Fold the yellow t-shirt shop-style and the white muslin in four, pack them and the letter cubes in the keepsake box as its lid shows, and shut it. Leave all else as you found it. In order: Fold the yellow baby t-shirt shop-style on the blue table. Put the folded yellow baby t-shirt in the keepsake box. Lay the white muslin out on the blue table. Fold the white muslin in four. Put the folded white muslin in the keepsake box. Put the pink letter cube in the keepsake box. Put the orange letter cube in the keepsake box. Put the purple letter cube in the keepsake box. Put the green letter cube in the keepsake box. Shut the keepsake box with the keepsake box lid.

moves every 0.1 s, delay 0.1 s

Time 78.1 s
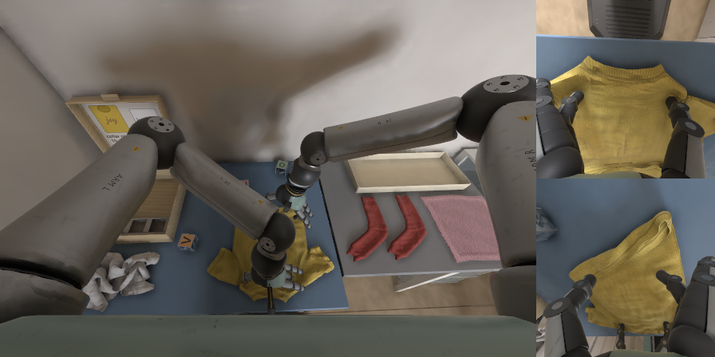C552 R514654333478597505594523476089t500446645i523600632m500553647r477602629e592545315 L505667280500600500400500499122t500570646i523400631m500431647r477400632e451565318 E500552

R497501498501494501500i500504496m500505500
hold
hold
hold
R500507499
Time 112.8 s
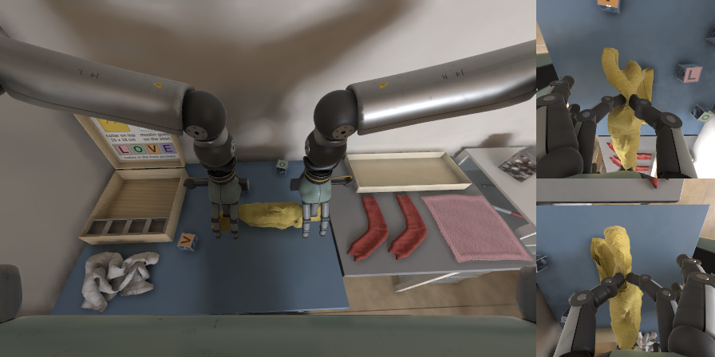C552 R531621322500600500511500401000t500490644i523578645m500508645r477577645e597520307 L478621321500600499505500600000t500511644i523422645m500494645r477422645e412520307 E500552

R500470519e496481493 L499470519500499500500e503482493
R500470519501501500500e492474491 L499469519500498501500e507474491
R501470518e492476491 L499469518e508476491
R501468518500501500500 L500468518501499500500e506482492
R500468518e490483494 L500469518e507483492
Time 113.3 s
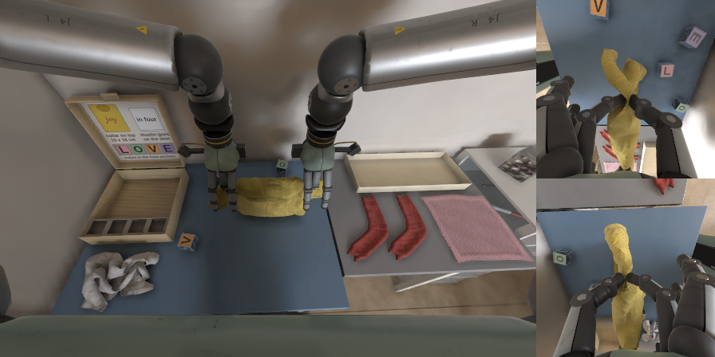C552 R531604333500600500509500400000t500490644i523578645m500508645r477577645e595508303 L478604331500600499503501600000t500511644i523422645m500494645r477422645e414508302 E500552

R499469519500501500500e486477491 L499469519e512477490
R500469518e486478492 L498469518e513478491
R500468516e487484494 L499469516e511484493
R500467516e485484493 L500467516e514484493
R500471515e482482491 L499471515e517481490
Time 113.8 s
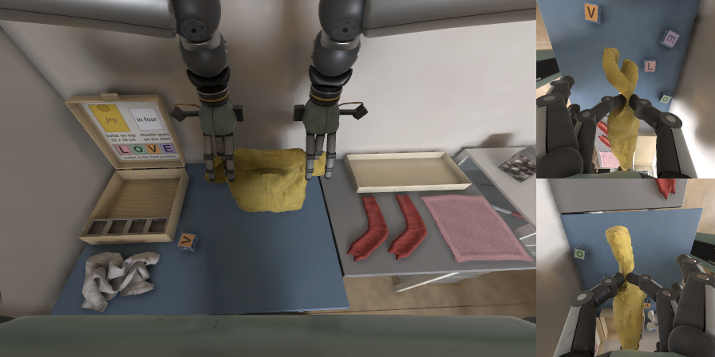C552 R531587343500600500508500400000t500490644i523578645m500508645r477577645e589497298 L478587342500600500503500600000t500511644i523422645m500494645r477422645e420497297 E500552

R500481509e486486493 L499480509e513485492
R500494501
L500500499
hold
hold
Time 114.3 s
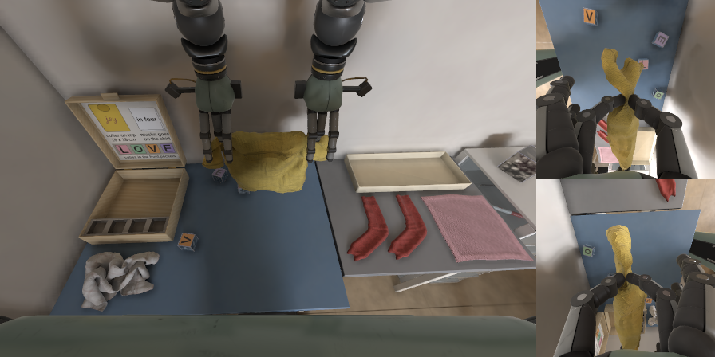C552 R531580347500600500508500400000t500490644i523578645m500508645r477577645e585493296 L477581345500600500503500600000t500511644i523422645m500494645r477422645e423493294 E500552

hold
hold
hold
hold
hold
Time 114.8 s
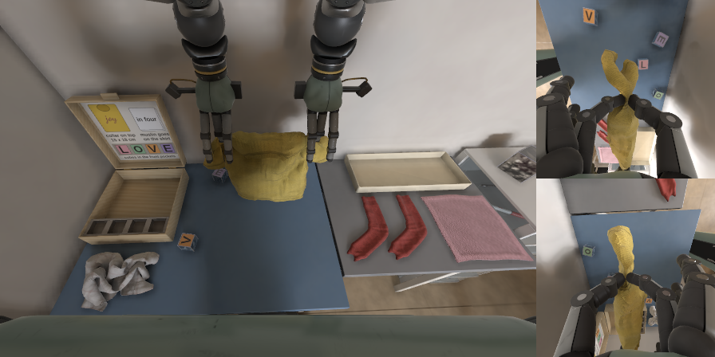C552 R531581347500600500508500400000t500490644i523578645m500508645r477577645e586493295 L477581345500600500503500600000t500511644i523422645m500494645r477422645e423493294 E500552

hold
hold
hold
hold
hold
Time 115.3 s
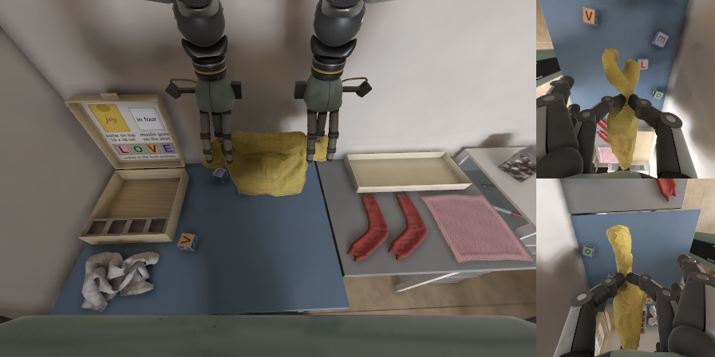C552 R531581347500600500508500400000t500490644i523578645m500508645r477577645e586493295 L477581345500600500503500600000t500511644i523422645m500494645r477422645e423493294 E500552

R500499499
hold
hold
hold
R501507508500503500500 L499506510500498500500
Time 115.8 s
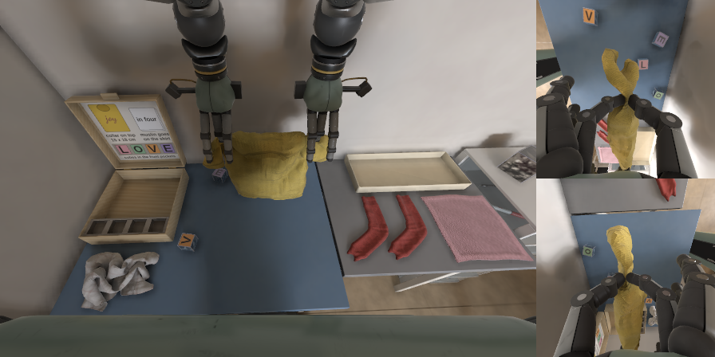C552 R531581347500600500508500400000t500490644i523578645m500508645r477577645e585493295 L477581345500600500503500600000t500511644i523422645m500494645r477422645e423493294 E500552

R502514516500506499500 L499514519500497499500
R502520512500505499500 L500520515500497499500
R500524503501503500500 L499524504
R500524495 L499525495
R500524491 L500524491
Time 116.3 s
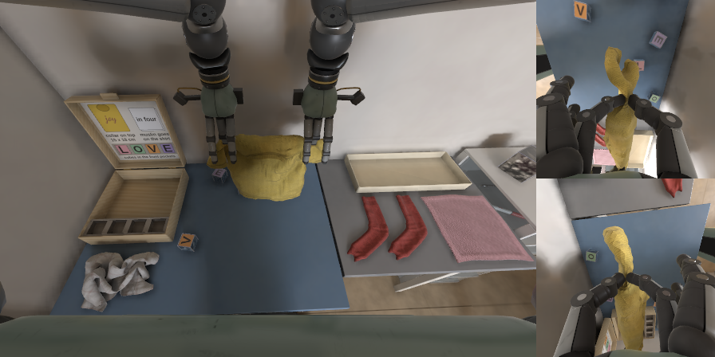C553 R531591351500600500501500400000t500490644i523578645m500508645r477577645e585500300 L477591350500600499499501600000t500511644i523422645m500494645r477422645e423500299 E500552

R500522487 L500522487
R501521483 L500521483
R500520480 L500520480e495507503
R500520478 L500519478
R500519478499500500500 L500518477
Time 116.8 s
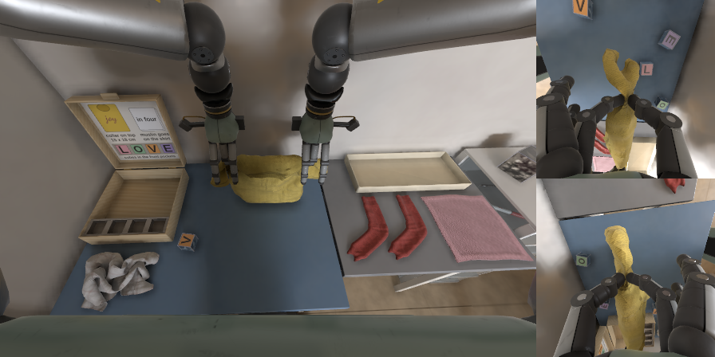C553 R531603344500600501501501400000t500490644i523578645m500508645r477577645e590505303 L477603343500600500499500600000t500511644i523422645m500494645r477422645e419505301 E500552

R500518478e504507503 L500519478499500500500
R500517479498500500500e503507503 L500518480498500500500
R500518479497500500500e503509504 L500518479497500500500
R500519478497500500500 L500518478497500500500
R501518478498500500500 L500518478497500500500
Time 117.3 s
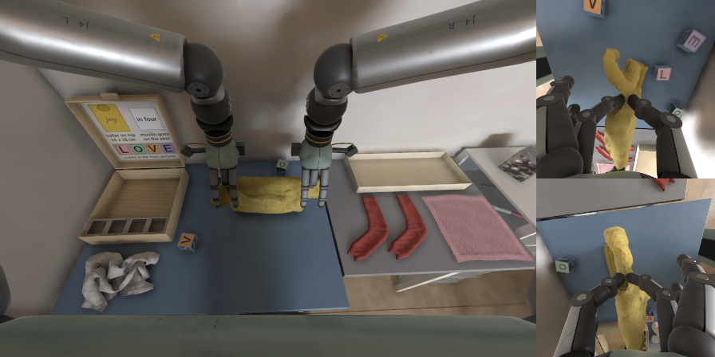C552 R531614332500600497501497400000t500490644i523578645m500508645r477577645e592509305 L477614332500600497499503600000t500511644i523422645m500494645r477422645e416510304 E500552

R501517479498500500500 L500518478
R500518478497500500500 L500517478498500500500
R500518477497500500500 L500517478497500500500
R500517478497500500500 L500518478497500500500e502510506
R500516479 L500517478497500500500e503509505
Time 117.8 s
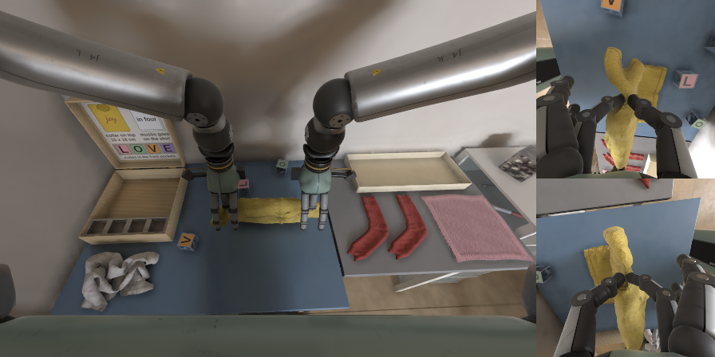C552 R532624321501600492501492400000t500490644i523578645m500508645r477577645e593515307 L477624320500600492499508600000t500511644i523422645m500494645r477422645e415515306 E500552

R500517478498500500500 L500517478498500500500
R500517478497500500500 L500517478497500500500
R500517478496500500500e498511506 L500517478496500500500
R500517477496500500500m500485493e498511506 L500517478496500500500
R500516478496500500500e498513506 L500516478497500500500
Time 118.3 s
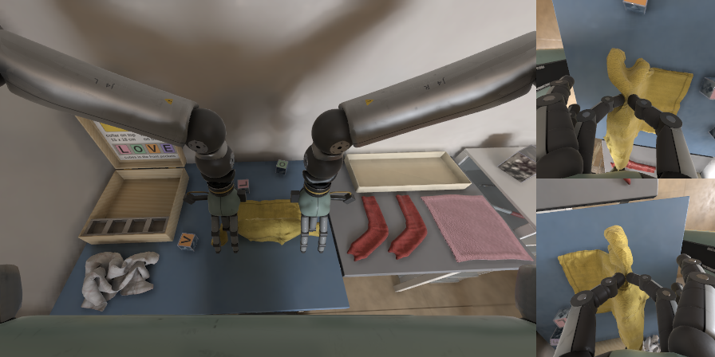C552 R532634309501599487501487401000t500490644i523578645m500508645r477577645e592521310 L477634309500599486499514599000t500511644i523422645m500494645r477422645e416522309 E500552

R501517477496500500500e498514506 L500517478497500500500
R500517478497500501500 L500517478497500500500
R500517477497500501500 L500517477496500500500
R500516478496500500500 L500516477496500500500
R500515478496500500500 L500515478496500500500
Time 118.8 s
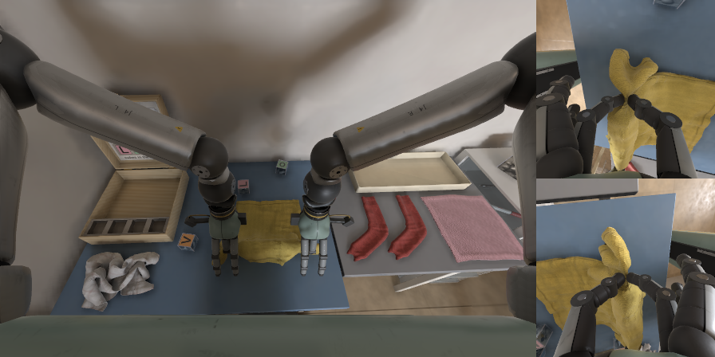C552 R532644297500598480501480402000t500490644i523578645m500508645r477577645e591530313 L477644297500598479499521598000t500511644i523422645m500494645r477422645e417530312 E500552

R500515479497500500500 L500515479497500500500
R500509486 L500509486
hold
hold
R500499499
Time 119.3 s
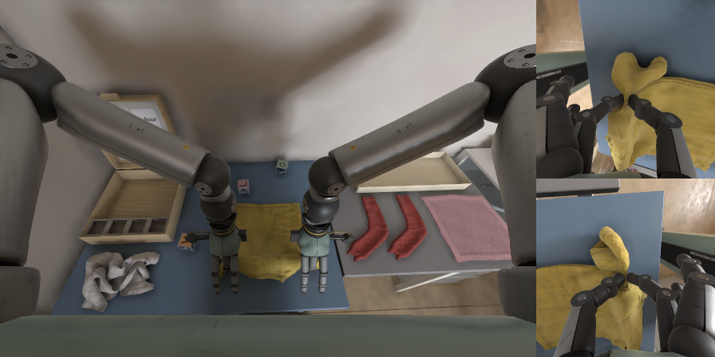C552 R532649290500597477501477403000t500490644i523578645m500508645r477577645e590534315 L478649290500597476499524597000t500511644i523422645m500494645r477422645e418535314 E500552

hold
hold
hold
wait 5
R500501491 L500501491
R500503484 L500503484
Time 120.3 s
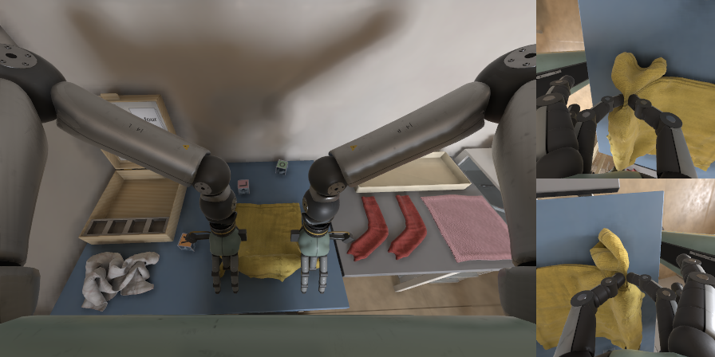C552 R532649289500597476501476403000t500490644i523578645m500508645r477577645e590535315 L478649289500597476498524597000t500511644i523422645m500494645r477422645e418535314 E500552

R500504483 L500504482e504504502
R500505485499500500500e495504502 L500505484e504504502
R500506488 L500507488e504508502
R500507491 L500508491e502510502
R500508494501500500500e499512502 L500508494e500512501
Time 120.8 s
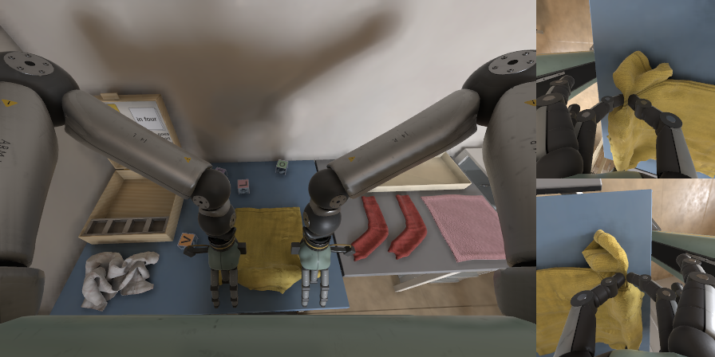C552 R532652282500597476501476403000t500490644i523578645m500508645r477577645e588537316 L478652282500597476498524597000t500511644i523422645m500494645r477422645e420538315 E500552

R500509496502500500500e501515502 L499509497502501499500e498513500
R501511497504500500500e502517501 L499511498504501499500e498516501
R501512498505500500500e500516501 L499512498505500500500e500516502
R500513499506500500500e497515502 L500513499506499500500e504514502
R500513499507500500500 L500513499507500500500e508514503
